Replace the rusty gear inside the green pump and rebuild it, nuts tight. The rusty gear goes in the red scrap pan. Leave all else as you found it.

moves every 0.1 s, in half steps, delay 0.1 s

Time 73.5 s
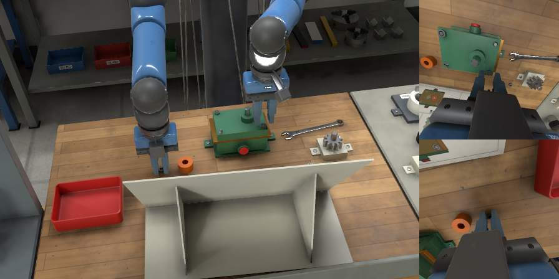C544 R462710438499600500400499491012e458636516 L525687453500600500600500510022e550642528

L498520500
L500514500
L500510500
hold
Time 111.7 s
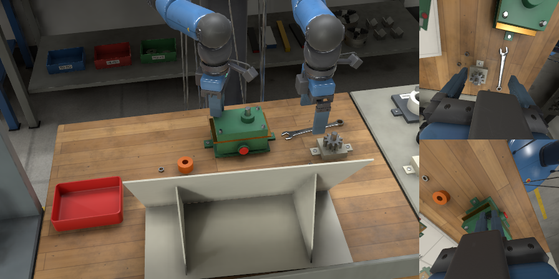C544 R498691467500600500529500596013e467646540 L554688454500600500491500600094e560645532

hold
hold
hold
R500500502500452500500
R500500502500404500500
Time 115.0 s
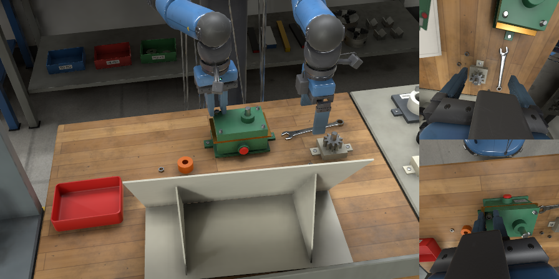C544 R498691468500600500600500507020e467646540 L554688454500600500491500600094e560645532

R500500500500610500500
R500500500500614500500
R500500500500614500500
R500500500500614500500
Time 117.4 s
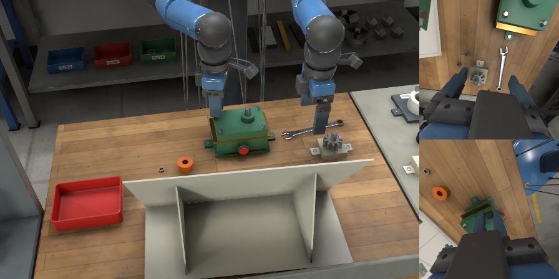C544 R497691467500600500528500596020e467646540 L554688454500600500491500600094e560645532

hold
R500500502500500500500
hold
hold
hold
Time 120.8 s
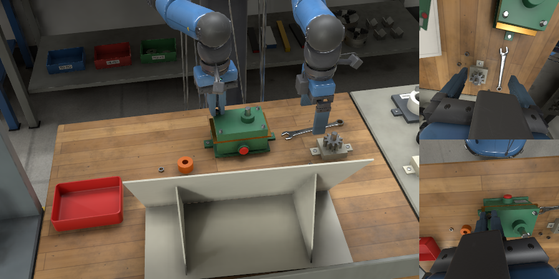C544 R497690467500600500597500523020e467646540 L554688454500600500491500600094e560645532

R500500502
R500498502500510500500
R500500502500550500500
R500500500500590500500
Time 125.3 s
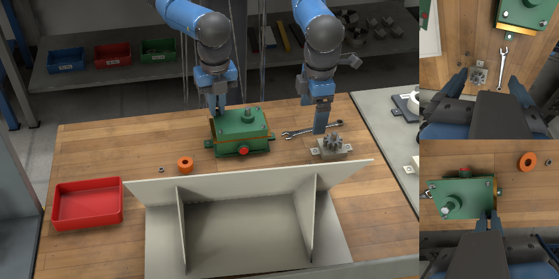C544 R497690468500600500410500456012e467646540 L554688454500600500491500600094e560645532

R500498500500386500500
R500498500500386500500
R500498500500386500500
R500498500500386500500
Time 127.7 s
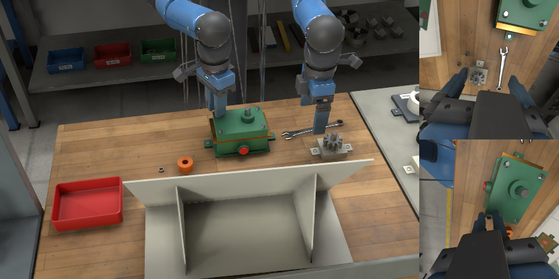C544 R498690468500600500534500406020e467646540 L554688454500600500491500600094e560645532

R500500500500614500500
R500500500500614500500
R500500502500614500500
R500500502500614500500
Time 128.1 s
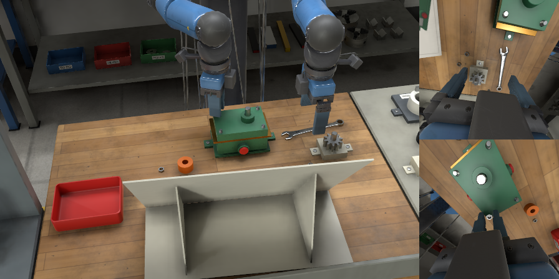C544 R498690468500600500450500414020e467646540 L554688454500600500491500600094e560645532

R500500500500614500500
R500498500500614500500
R500498500500614500500
R500500500500614500500
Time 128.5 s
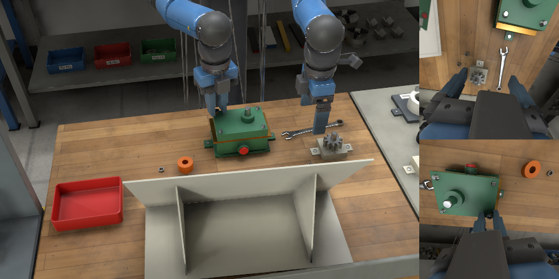C544 R498690468500600500404500473020e467646540 L554688454500600500491500600094e560645532

R500500500500614500500
R500498500500614498500
R500498500500614498500
R498500500500614500500
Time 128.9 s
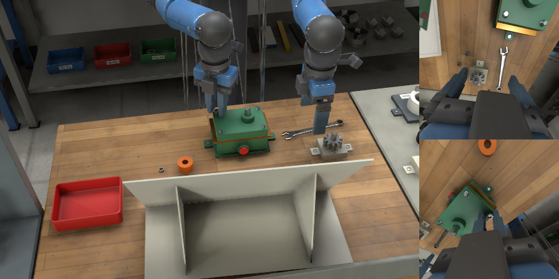C544 R498690467500600500424500565020e467646540 L554688454500600500491500600094e560645532

R500500500500614500500
R500500500500614500500
R500500502500614500500
R500500502500606500480
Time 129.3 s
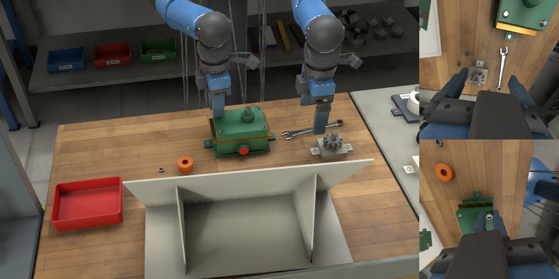C544 R498690468500600500501500600020e467646540 L554688454500600500491500600094e560645532

R500498500500566500500
hold
hold
hold
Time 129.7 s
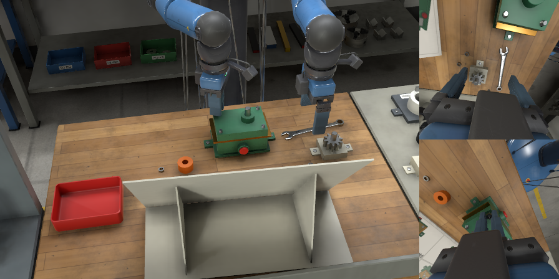C544 R498690467500600500529500596013e467646540 L554688454500600500491500600094e560645532

hold
hold
hold
R500500500500456500500
R500500500500410500500
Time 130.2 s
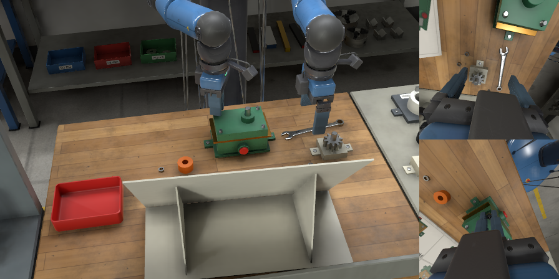C544 R498690467500600500529500596012e467646540 L554688454500600500491500600094e560645532

R500500500500394500500
R500500500500394500500
R500500500500394500500
R500500500500392500500
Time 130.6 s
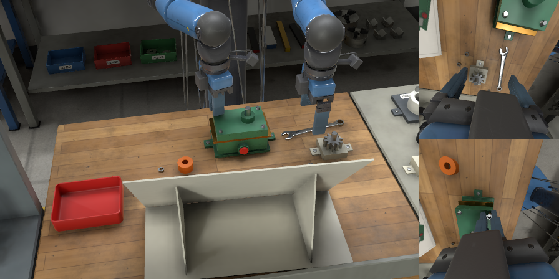C544 R498690467500600500448500585012e467646540 L554688454500600500491500600094e560645532

R500500500500394500500
R500500500500394500500
R500500500500394500500
R500500500500392500500
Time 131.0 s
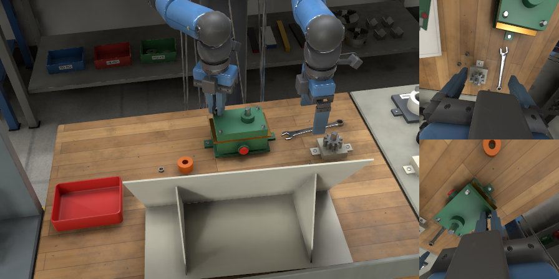C544 R497690468500600500402500520012e467646540 L554688454500600500491500600094e560645532

R500500500500394500500
R500500500500394500500
R500500500500392500500
R500500500500394500500
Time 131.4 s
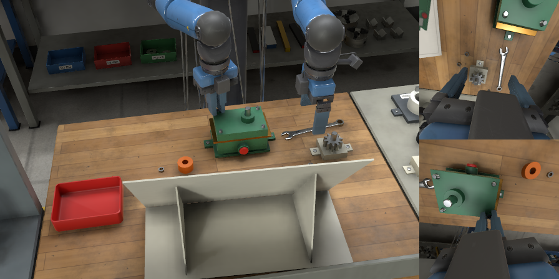C544 R497690468500600500418500443012e467646540 L554688454500600500491500600094e560645532

R500500500500394500500
R500500500500392500500
R500500500500392500500
R500500500500394500500
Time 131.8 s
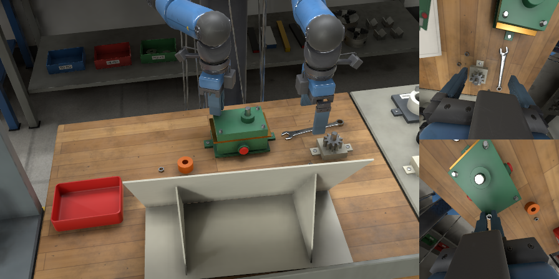C544 R497690467500600500486500401012e467646540 L554688454500600500491500600094e560645532

R500498500500394500500
R500498500500394500500
R500496500498392500500
R500494500498400500500
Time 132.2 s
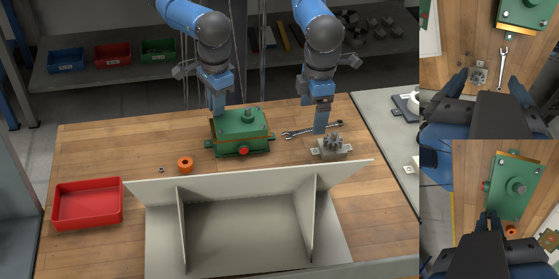C544 R497690467500600500562500422012e467646540 L554688454500600500491500600094e560645532

R500496502500440500500
R500500502500480500500
R500500500500496500500
hold
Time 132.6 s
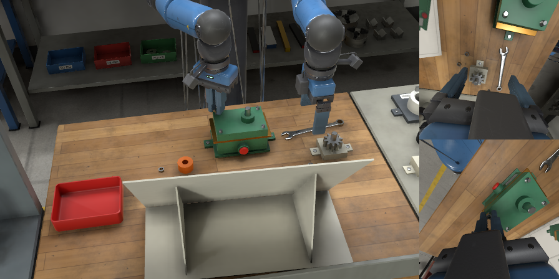C544 R497689468500600500587500450012e467646540 L554688454500600500491500600094e560645532

R500498500
R500488500
R500478500500502500500
R497476494500514500500
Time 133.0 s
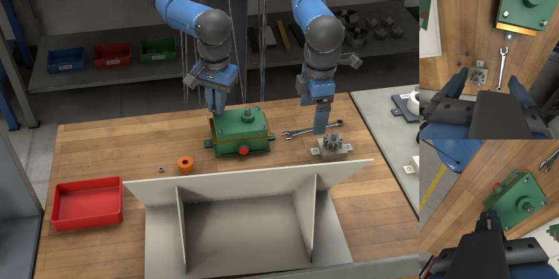C544 R497688467500600500587500451012e467646540 L554688454500600500491500600094e560645532

R492482485500528500500
R487496471500550500500 L490500501
R481512460500572500500 L476500503
R478518450500586500500 L454498505
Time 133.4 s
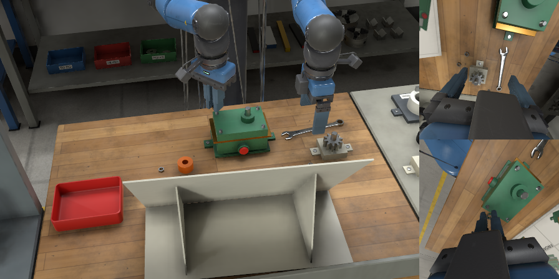C544 R495685463500600500569500427012e467644535 L553688454500600500491500600094e560645532

R476520449500592500500 L434498508
R474522447498594500500 L417498510
R474524447498596500500 L405496513
R476524447500596500500 L401496514
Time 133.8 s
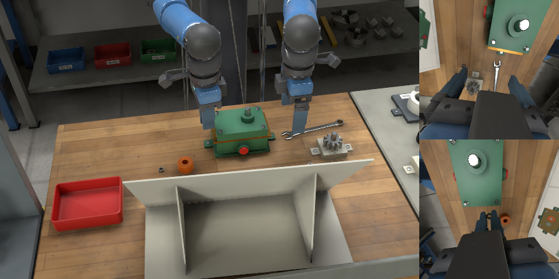C544 R490690451500600500505500400012e467641526 L537688456501600500491500600094e554645533

R476524447500596500500 L403500512
R476524447498596500500 L413502510500500502500
R476524447498596500500 L427502509
R476524449498596500500 L449502508
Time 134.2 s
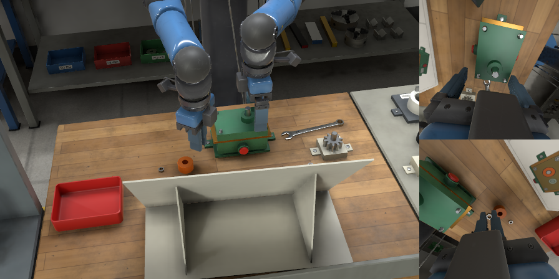C544 R485695441500600500443500418012e466636519 L519687459501600500491500600094e549643532

R476524450500594500500 L470500506
R481524456500582500500 L488500501
R484522464498566500500 L496500500
R489530479498538500500
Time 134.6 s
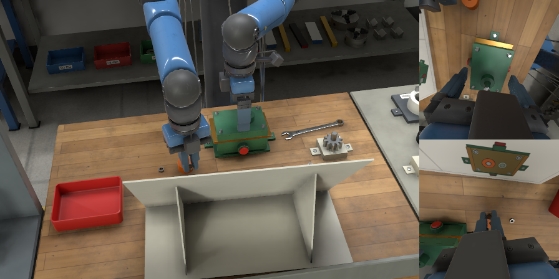C544 R479702429500600501402500479012e466626505 L511688460500600500491500600094e546643531

R497536492498516500500
R500530498
R500520500500500500500
R500510500
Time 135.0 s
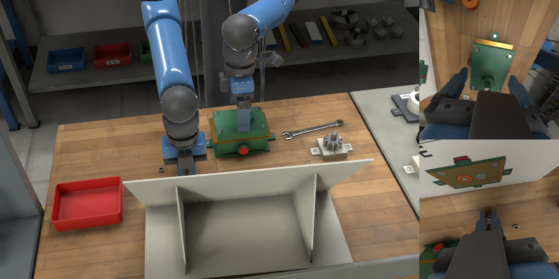C544 R478709427500600500400500491012e466622501 L511688460500600500491500600094e546643531

hold
hold
hold
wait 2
L500510500
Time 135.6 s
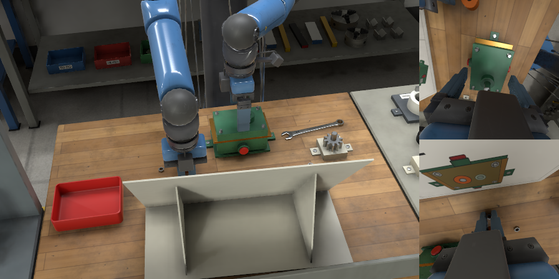C544 R478710427500600500400500491012e466621500 L511688460500600500491500600094e546643531

L500522500
L502530500
L502534500
L500526500
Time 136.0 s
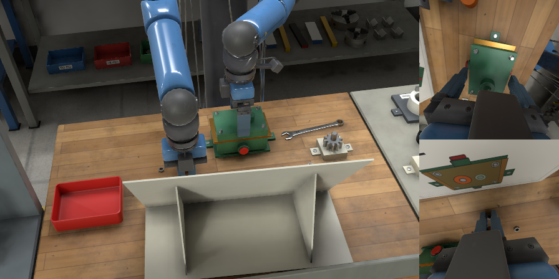C544 R478710427500600500400500491012e466621500 L511693460500600500491500600094e546643531

L500514500
hold
hold
R500500502500500500510 L500500500500500500460
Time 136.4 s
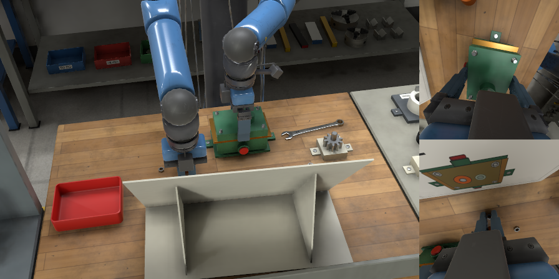C544 R478710427500600500400500491012e466621500 L511696460500600500491500600094e546643532

L500500502500500500460
R500500500 L500500500500500500460
hold
L500498500500500500460
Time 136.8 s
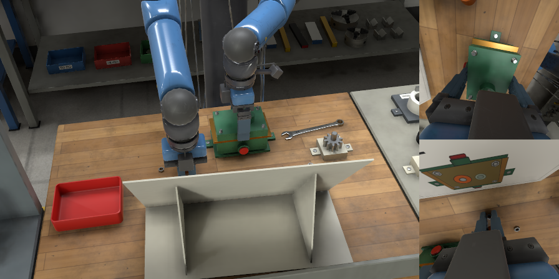C544 R478710427500600500400500491017e466621501 L511696460500600500491500600088e546643532

L500498500500500500490
L500498500500500500490
L500498500500500500490
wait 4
L500488500
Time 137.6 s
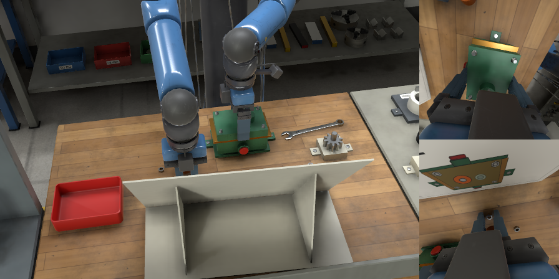C544 R478710427500600500400500491022e466621500 L511696460500600500491500600088e546643532

L500474502
R500490500 L498448500
R500478502500500500518 L498426500
R505464507500492500500 L500424500
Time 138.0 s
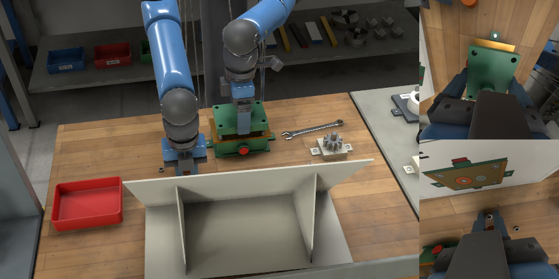C544 R478708427500600500400500491022e466623502 L511687460500600500491500600088e546643531

R510454515500482500500 L502436500
R522452530500464500500 L518460496
R535456542500446500500 L537482490
R547454553500430500500 L560492483
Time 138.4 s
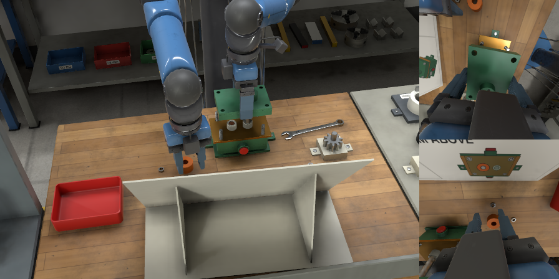C544 R482698433500600500406500465040e467631511 L515678459500600501491499600088e547642529

R551450560500418500500 L578494479
R554458566500414500500 L574496481
R554470568502412502500 L561496489
R554482566502412502500 L540496495
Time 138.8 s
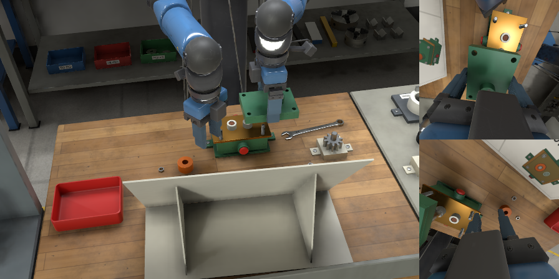C544 R494689446500600500446499416040e470638522 L531678454500600501491499600088e552642528

R552490562502416500500 L522496499
R543496555502428500500 L525502503
R533500544500442500500 L537512510
R524500529500460498500 L551532524
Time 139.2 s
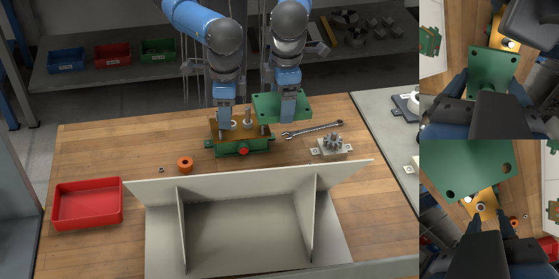C544 R504687457499600500498500400040e472641530 L537680455500600500491500600088e555643530

R516500518500476500500 L559548539
R509498509500490500500 L555556558
L545556571
R498500502 L532554583
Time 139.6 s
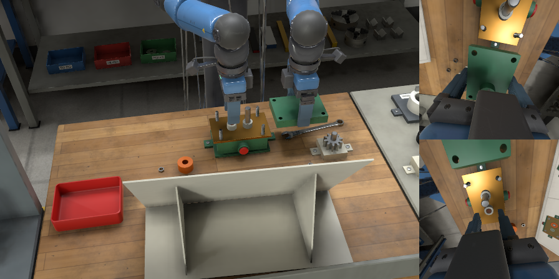C544 R507687460500600500509500400040e472642531 L550693466500600500491500600088e560649544

L520550586
L514542581
L511536571
L506530548
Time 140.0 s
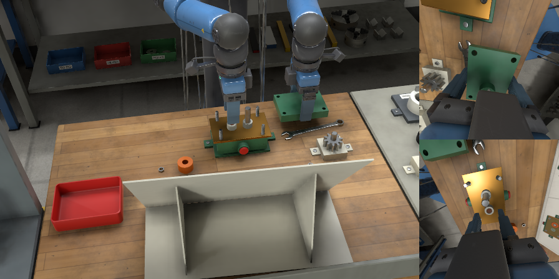C544 R506688460500600500509500400040e472642531 L553702482500600500491500600088e562651559

L503524526
L501520510
L500516502
L498506500
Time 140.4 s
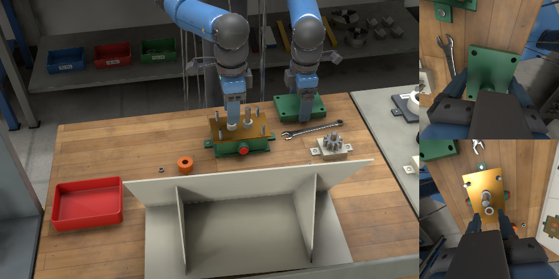C544 R506688460500600500509500400040e472642531 L554709487500600501491499600088e563651566

hold
hold
hold
hold
R500510502
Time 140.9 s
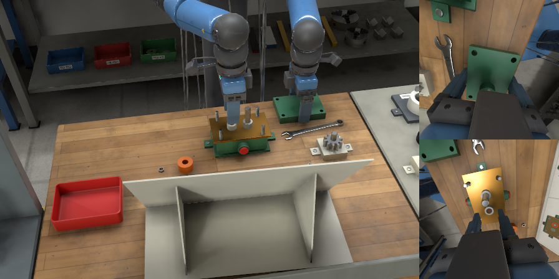C544 R506688460500600500509500400040e472642531 L554709487500600501491499600088e563651566

R498524502
R498534502
R500538500
R500528502
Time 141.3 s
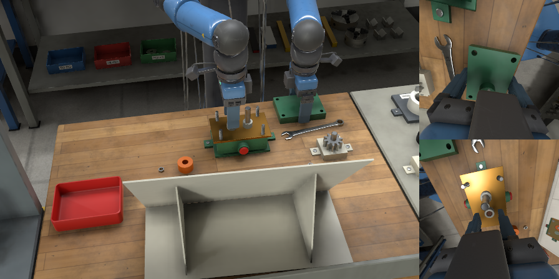C544 R506692460500600500509500400040e472642532 L554709487500600501491499600088e563651566

R500514502
R500504500500498500500
hold
hold
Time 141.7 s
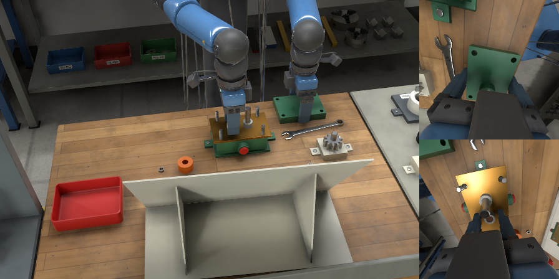C544 R506697460500600500509500400040e472642532 L554709487500600500491500600088e563651566

R498500502500500500460 L500500500500500500510
hold
hold
hold
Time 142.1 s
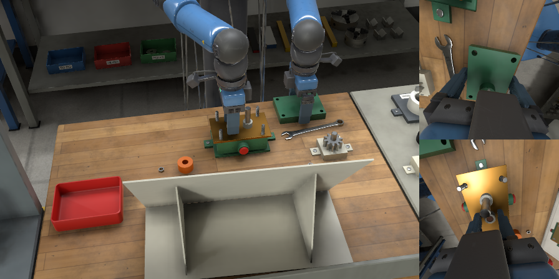C544 R506697460500600500510500400024e472642532 L554709487500600500491500600094e563651566

hold
hold
hold
hold
R500488500 L500488500
